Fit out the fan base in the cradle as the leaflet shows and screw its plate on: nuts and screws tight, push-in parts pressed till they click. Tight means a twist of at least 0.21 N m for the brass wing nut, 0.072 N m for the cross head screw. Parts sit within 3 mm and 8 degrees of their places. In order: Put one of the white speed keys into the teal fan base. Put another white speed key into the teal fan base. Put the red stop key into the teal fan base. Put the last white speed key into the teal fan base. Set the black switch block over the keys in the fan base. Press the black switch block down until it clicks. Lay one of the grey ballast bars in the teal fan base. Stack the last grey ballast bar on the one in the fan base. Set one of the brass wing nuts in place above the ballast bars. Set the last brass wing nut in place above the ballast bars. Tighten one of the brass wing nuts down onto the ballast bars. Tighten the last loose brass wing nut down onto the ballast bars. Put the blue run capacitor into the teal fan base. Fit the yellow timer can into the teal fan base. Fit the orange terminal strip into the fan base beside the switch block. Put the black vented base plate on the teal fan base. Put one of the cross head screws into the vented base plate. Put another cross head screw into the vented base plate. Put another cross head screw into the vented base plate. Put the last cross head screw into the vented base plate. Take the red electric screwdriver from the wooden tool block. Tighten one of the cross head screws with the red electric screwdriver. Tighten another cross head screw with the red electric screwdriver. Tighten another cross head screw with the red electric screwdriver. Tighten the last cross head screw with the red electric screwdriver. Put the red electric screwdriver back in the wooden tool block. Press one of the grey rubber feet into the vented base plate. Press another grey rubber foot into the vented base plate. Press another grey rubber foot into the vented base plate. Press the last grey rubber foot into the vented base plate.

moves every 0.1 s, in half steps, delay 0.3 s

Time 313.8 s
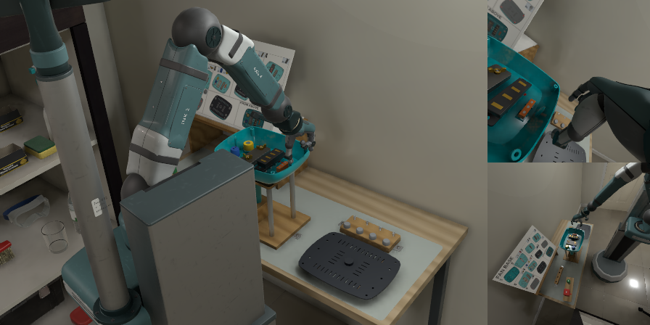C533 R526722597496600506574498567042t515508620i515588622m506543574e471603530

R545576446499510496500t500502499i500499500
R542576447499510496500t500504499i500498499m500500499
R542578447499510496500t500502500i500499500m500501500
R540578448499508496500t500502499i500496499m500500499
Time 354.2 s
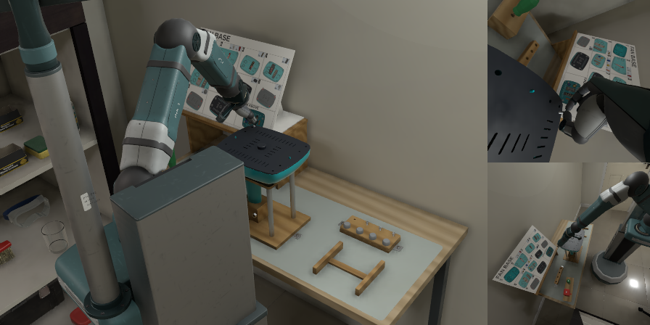C533 R492723653555583511463512592000t517535606i519554608m507545565e455617559

R500500500509516512500
R500500500508514510500
R500500500505508507500
hold
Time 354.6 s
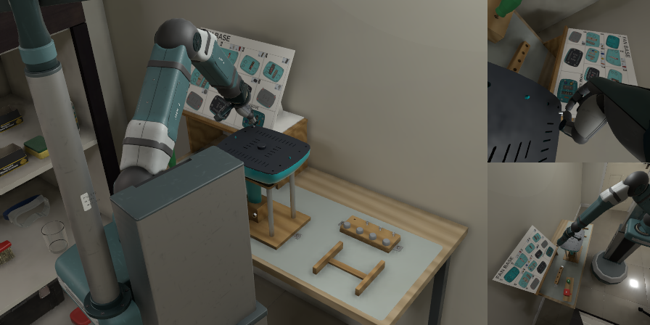C533 R493723653549587509474504596000t517535606i519554608m507545565e456617559

hold
hold
hold
hold
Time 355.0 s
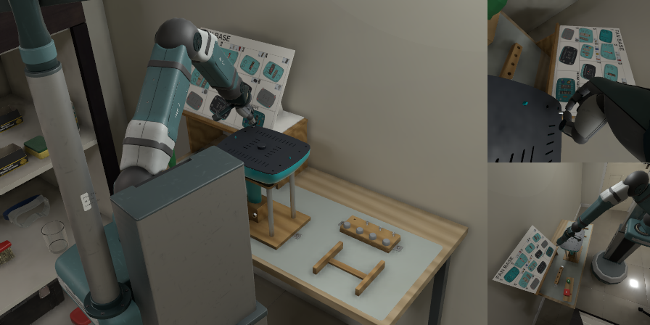C533 R492723653545589510480500598000t517535606i519554608m507545565e456617558

hold
R499500503
R498502505499496498500
R495504509499494496500
R493504509499494496500
hold
R499502503t501503499i500496497
R501504502
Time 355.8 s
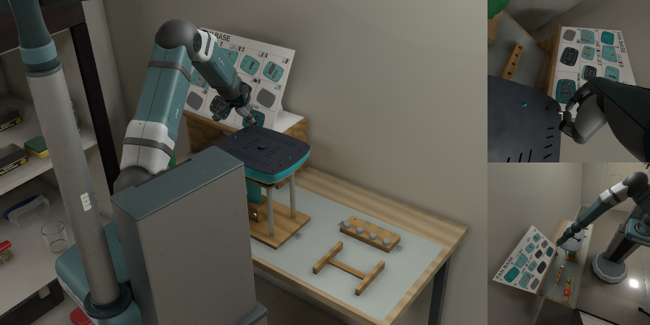C533 R492724655546588510477501597000t517535606i519554608m507545565e456617559

hold
Rt501502499i501497498
R500500500m499500501
hold
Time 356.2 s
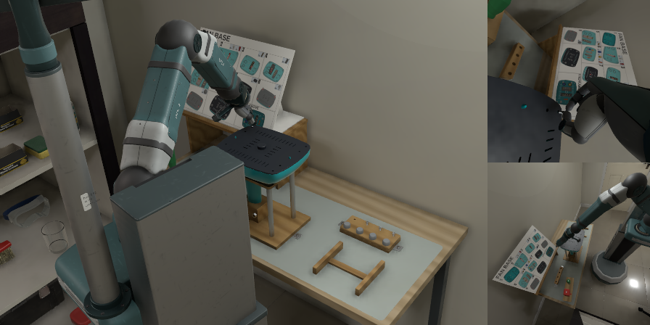C533 R491725655547588511476501597000t517535606i519554608m507545565e456618560

R501502502
hold
R500504500
R500500500t500503499
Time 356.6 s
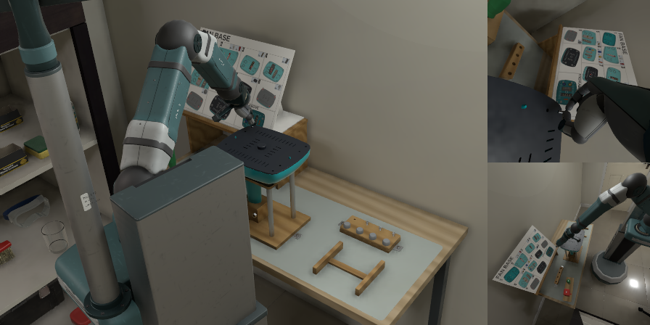C533 R492725655547588511476501597000t518535606i519554608m506545565e456618560

Rm500500499
hold
R500502500
hold
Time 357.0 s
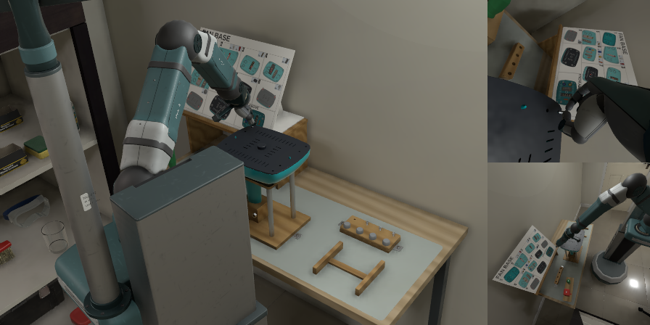C533 R491725655547588511476501597000t518535606i519554608m506545565e456618560

hold
Rt501504498i501496497m500500499
Rt501505498i501495497
R500504500498500501500
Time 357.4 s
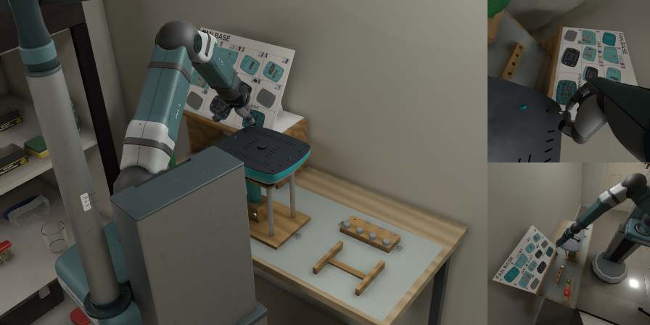C533 R491725656547588511476501597000t518535606i519554608m506545564e456618560

Rt500506498i500494497m500500499
hold
Rt501506497
R500506500
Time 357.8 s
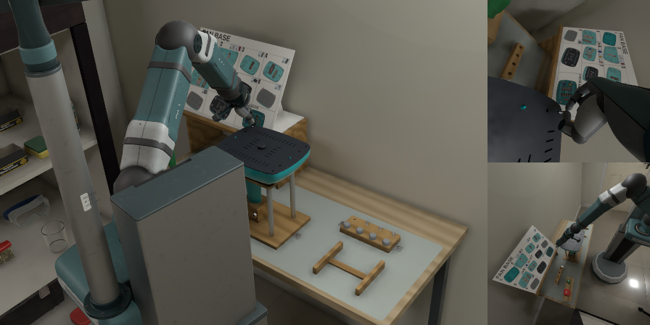C533 R491725656546588510476501597000t518535606i520554608m506545564e456618560

R499506496
R498508494
R501500502
hold
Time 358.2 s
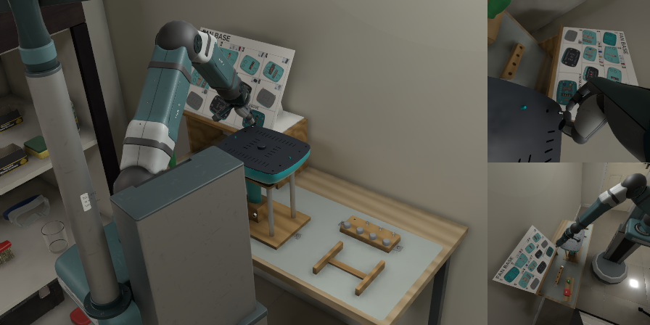C533 R491725656546588510476501597000t517535606i519554608m506545563e456619560

hold
hold
R500500500
hold
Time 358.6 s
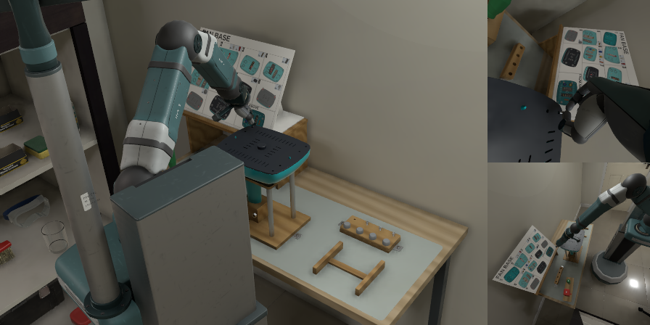C533 R491725656546588510476502597000t518535606i519554608m506545563e456618560

R501498497
R505494490502502499500
R507490484
hold
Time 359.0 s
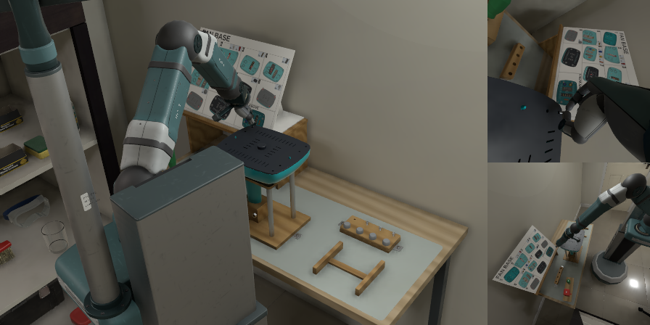C533 R491725656546588510476502597000t518535606i519554608m506545563e456619560

hold
hold
R502500499
hold
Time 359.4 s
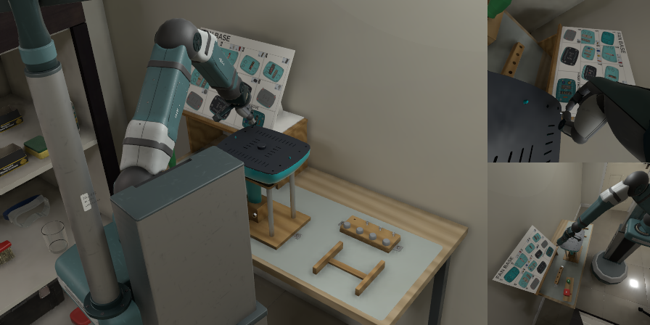C533 R492723653547588510477501597000t518535606i519554608m506545563e456617559

hold
hold
R498500501497502503500
R497500503491506510500
R496500506484510515500
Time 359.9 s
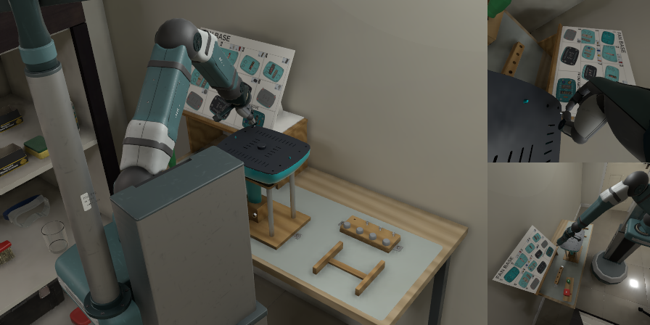C533 R492724653547588510477501597000t518535606i519554608m506545563e456617559

R496502506483512517500
R496502506486510514500
R497502503492506507500
R498504501
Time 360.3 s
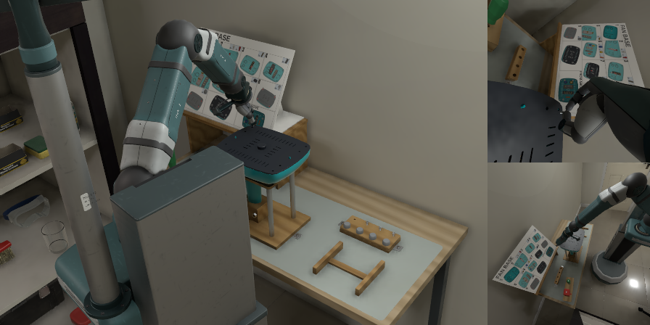C533 R492724654540592501482507598000t518535606i519554608m506545563e456618559

R501502502t500505498i502493495
R501502502
hold
R500502500
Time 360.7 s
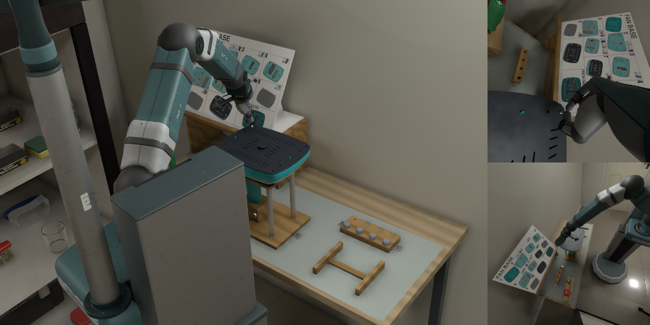C533 R491725654535593495485511598000t518535606i519554608m506545563e457620561

hold
hold
R500502500
hold
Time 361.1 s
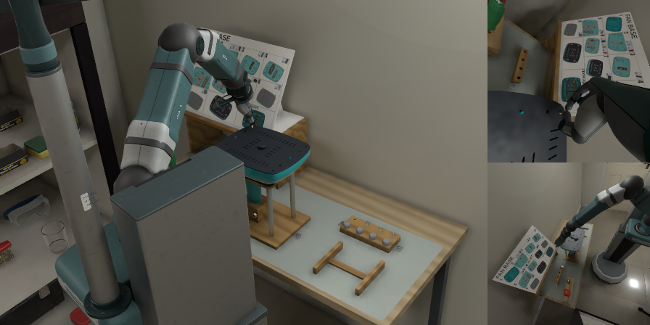C533 R491725654535593495485511598000t518535606i520553607m506545563e457620561

R502504499
hold
R500506500
R500500500
Rt500506497i499494497
hold
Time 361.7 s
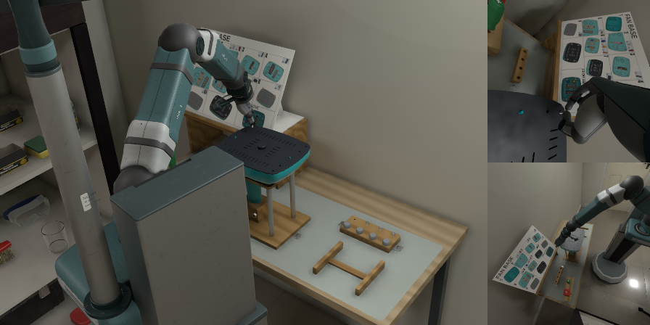C533 R491725654535593495485511598000t518535606i520553607m506545563e457620562

hold
hold
hold
R503496490
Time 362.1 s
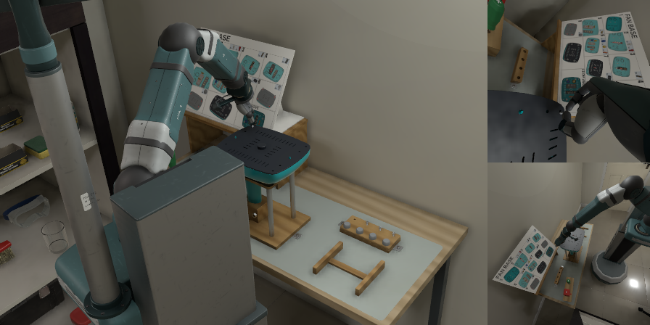C533 R491725654535593495485511598000t518535606i519554608m506545563e457620561

R504490483500502500500
hold
R500498496
hold
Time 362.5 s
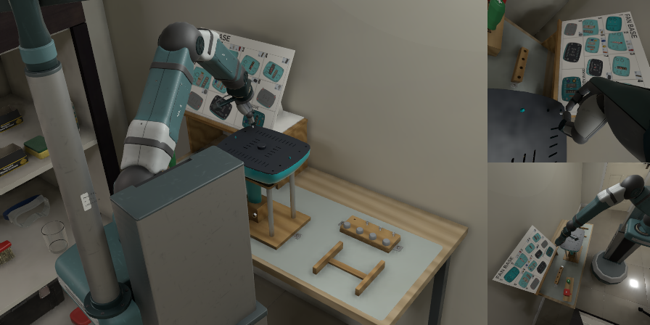C533 R492724653536593495485511598000t518535606i519554608m506545563e457620561

hold
hold
hold
hold
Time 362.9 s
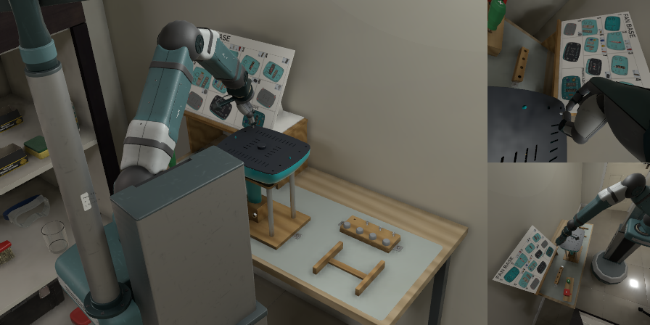C533 R492724652535593495486511598000t518535606i519554608m506545563e457619560

R499500503
R498500505501502502500
R495500509
R493500509503502501500
R493502509
R496502506
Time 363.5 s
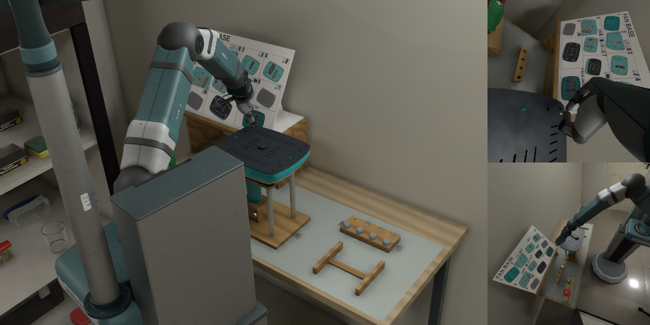C533 R492724653535594495487511599000t518535606i519554608m506545563e457619560

R499502503
R501502502
R501502502
R501502502
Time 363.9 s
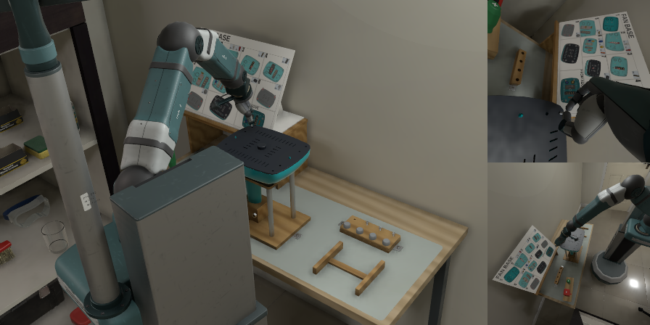C533 R491724655534594495487509599000t518535606i519554608m506545563e456620561

R500502500
R500502500
hold
hold
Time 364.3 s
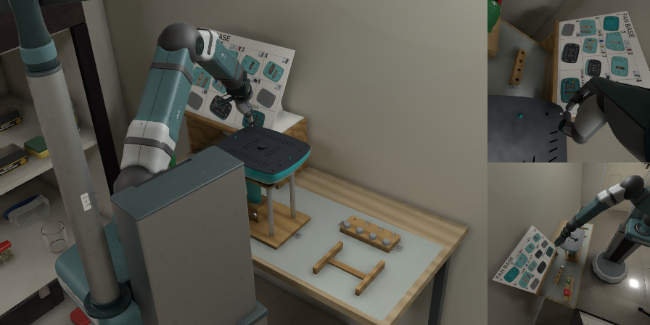C533 R491725655534594495487509599000t518535606i519554608m506545563e457620561

R500502500
hold
R500502500
R500502500
R500504500
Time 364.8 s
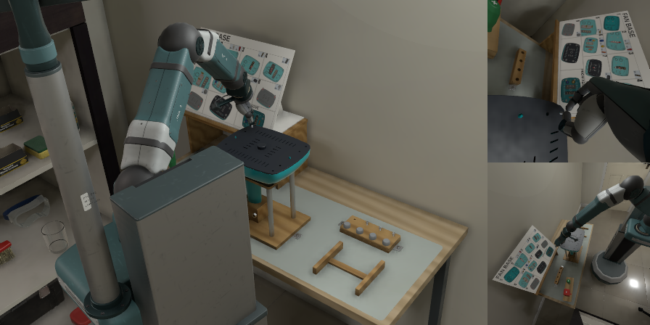C533 R491725655534594495487509599000t518535606i519554608m506545563e457620562

R500506500
R500508500
R500508500
R500508500
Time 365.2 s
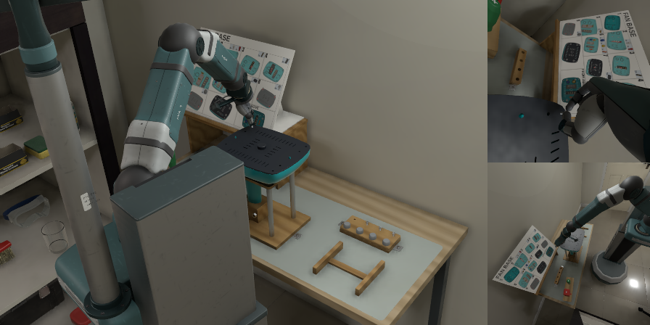C533 R491726655534594495487509599000t518535606i519554608m506545563e457621562

hold
hold
hold
Rt501504498i501497498
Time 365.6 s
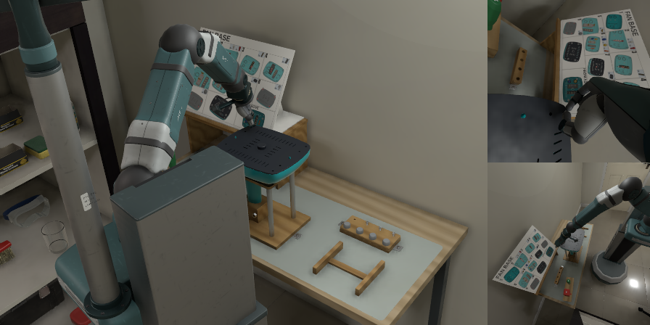C533 R491727655534594495487509599000t518535606i519554608m506545563e457622562

Rt500501500i500499500
Rt500498500i500502500
R500498500t500495501i499504500
R500494500t500492500i499511500m500500502
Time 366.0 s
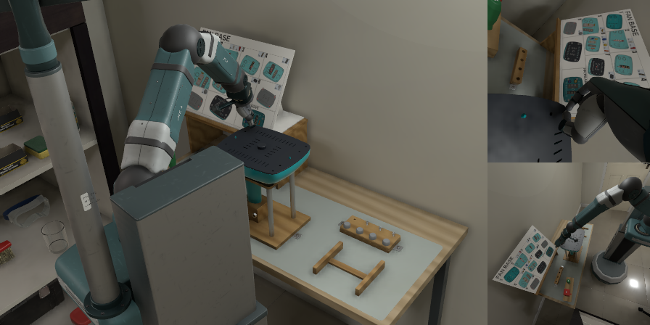C533 R491727655534594496487509599000t518534606i519554608m506545563e457622562

R500486500t500496500i499509500m500500504
R500478500t500499500m500500506
R500472500t500502500m500500506
R500480500m500500506
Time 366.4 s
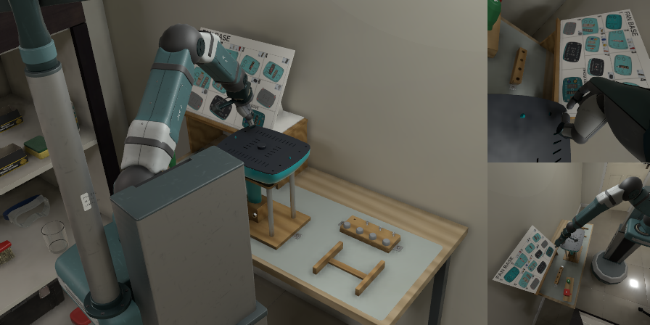C533 R491727655534594495487509599009t518529607i518560608m506544564e457621562

Rm500499505
Rm500500502
Rm500500502
R506498498
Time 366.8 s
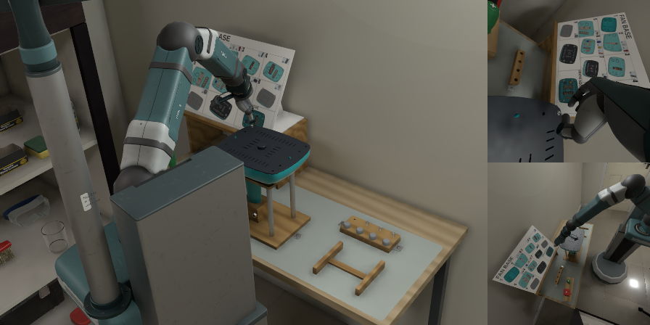C533 R491722655534594496487509599009t518530607i518564608m506544572e456619561

R529482486500506500500
R556468474500510500500m500500501
R581468460499514498500
R595480452499516498500
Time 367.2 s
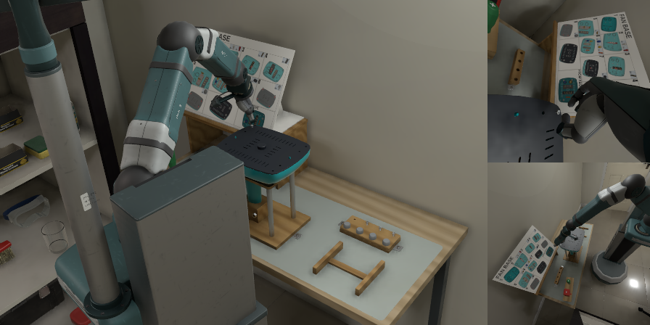C533 R492722655534594495488510599009t518530607i518564608m506544574e456619561

R603492449499516498500
R604500448499516498500
R605510446499516496500
R603518445500516496500
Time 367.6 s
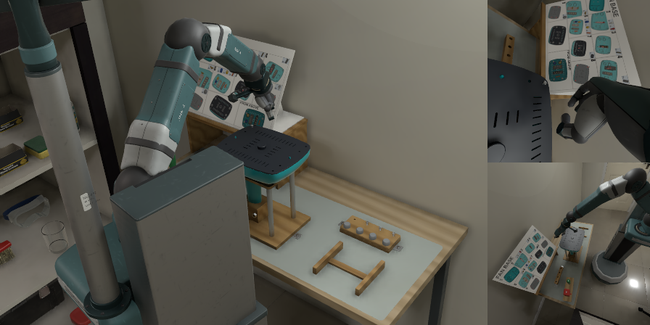C533 R509716646534594492498510600009t518530607i518564608m506544574e461616556

R600526444500516496500
R598534444499514496500
R595542446499514496500
R590548445499514496500
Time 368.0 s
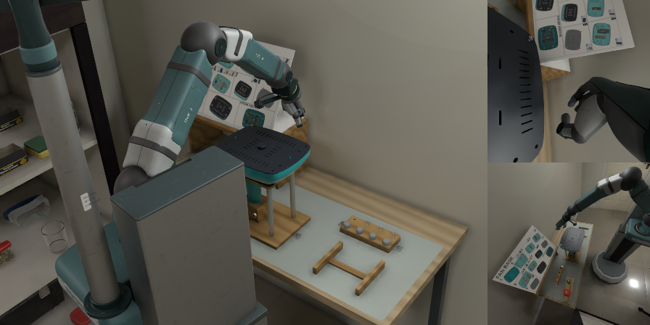C533 R531719635535593487510510599009t518530607i518564608m506544574e470617552

R586556445499512496500
R582564446500512496500
R575574449500510496500
R567580452499508496500
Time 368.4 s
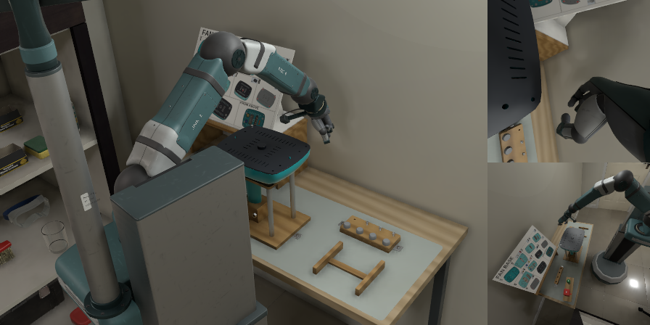C533 R550728623535592483520510597009t518530607i518564608m506544574e480623551

R558588456499506496500
R549596461500506496500
R540602469500506496500
R532606477
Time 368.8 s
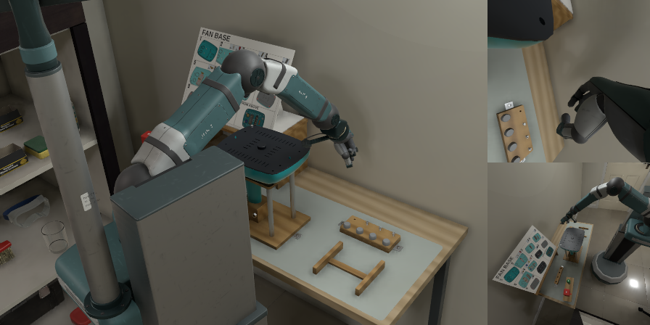C533 R565745613536591479528511595009t518530607i518564608m506544574e490634550

R524610484499502498500
R516610487
R510600492501502497500
R506584498
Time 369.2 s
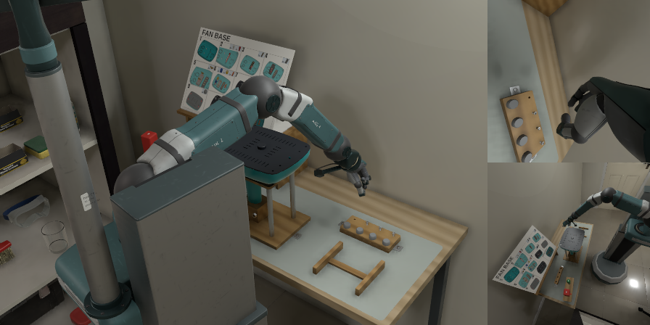C533 R573767607537590478531511594009t518530607i518564608m506544574e498651551

R502550499
R500516500500500500500
hold
hold
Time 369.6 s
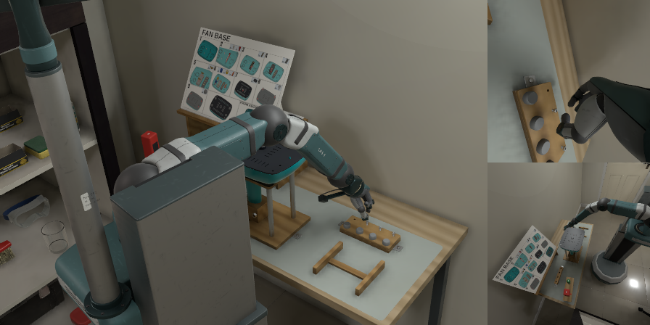C533 R576787605537590477533511594009t518530607i518564608m506544574e502670551

R498500501
hold
hold
R498510501
R499520503
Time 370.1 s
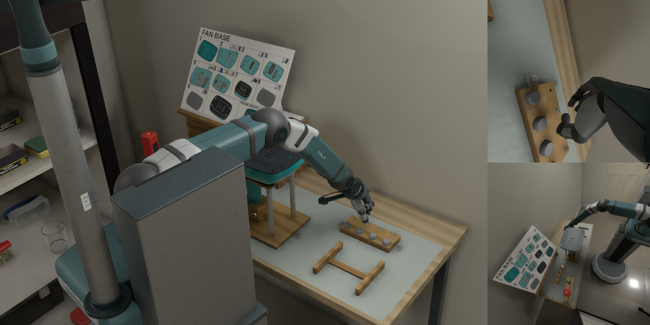C533 R576787605537590477533510594009t518530607i518564608m506544574e502672551

R498522501
R498518501
R498514501
R501508502
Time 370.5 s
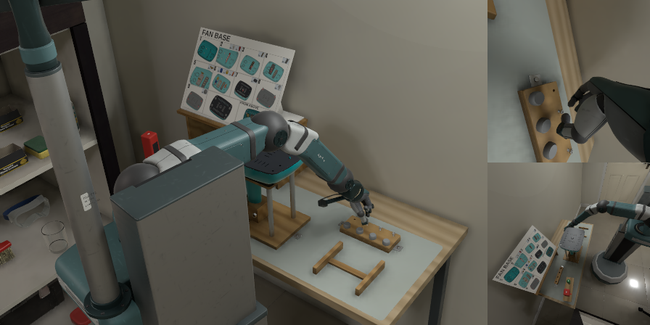C533 R575790606537590477533510594009t518530607i518564608m506544574e502674551

hold
hold
hold
Rt500505500i501495500
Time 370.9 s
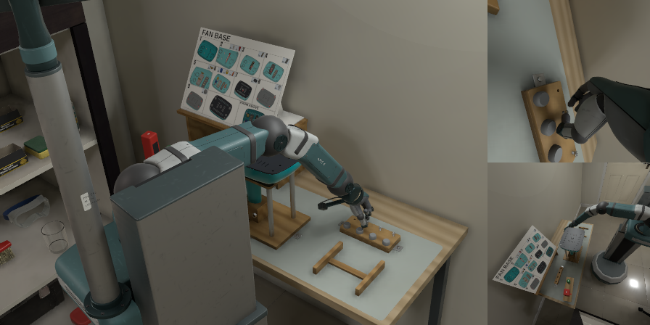C533 R575792606537590477532510594009t518530607i518564608m506544574e502677552

hold
Ri500495500
Ri500495500
Ri500495500
Rt500497500i501495500
Rt500496500i501495500
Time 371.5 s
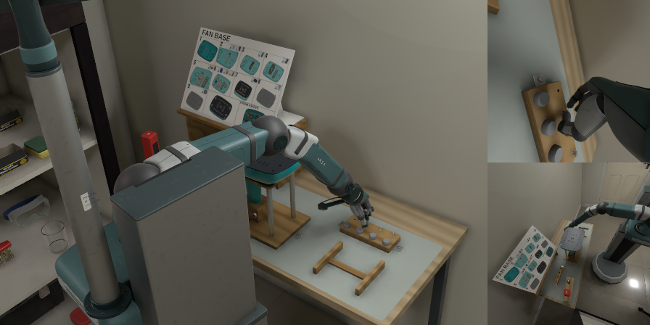C533 R575792606537590477532510594002t518535607i518559608m506544574e502677552

Rt500500499i500499499
Rt500504498i500498498m500500499
Rt500505500i500497500m500500501
Rt500500501i500500501m500500501
